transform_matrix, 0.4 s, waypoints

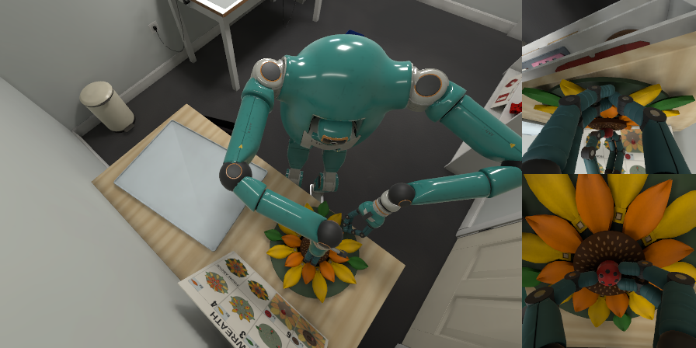R 504 -20 825, 0 0 -100, 94 -34 0, 24, tips 0 -22 129, 12 20 130, -12 18 130. L 419 103 809, 30 -43 -85, 83 56 1, 0, tips 0 8 144, 12 0 144, -12 -2 146. Base. Camera 651 -150 1711, -42 -10 -90, -13 99 -5
right matrix: 0.342 0.940 -0.004 0.504 0.940 -0.342 -0.003 -0.020 -0.004 -0.003 -1.000 0.825; gripper: 0.024; thumb: 0.000 -0.022 0.129; index: 0.012 0.020 0.130; middle: -0.012 0.018 0.130
left matrix: -0.477 0.825 0.302 0.419 0.703 0.565 -0.433 0.103 -0.528 0.006 -0.849 0.809; gripper: 0.000; thumb: 0.000 0.008 0.144; index: 0.012 0.000 0.144; middle: -0.012 -0.002 0.146
base: 0.000 0.000 0.000

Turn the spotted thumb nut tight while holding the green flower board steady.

right matrix: 0.949 0.315 -0.005 0.505 0.315 -0.949 0.000 -0.019 -0.005 -0.002 -1.000 0.825; gripper: 0.009; thumb: 0.000 -0.013 0.125; index: 0.012 0.012 0.128; middle: -0.012 0.011 0.126
left matrix: -0.481 0.824 0.299 0.419 0.703 0.566 -0.431 0.104 -0.525 0.003 -0.851 0.803; thumb: 0.000 0.008 0.143; index: 0.012 -0.005 0.146; middle: -0.012 -0.002 0.145
